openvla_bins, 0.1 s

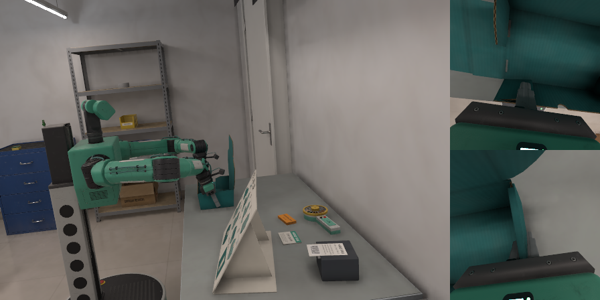R -36 265 1793, 42 88 20, 7 19 -98, 9. L -124 186 1990, 8 98 19, 5 19 -98, 0. Base. Camera 647, -9 -97 -21

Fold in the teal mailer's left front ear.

128 128 128 128 128 128 19 128 124 128 128 128 128 0 128 128 128
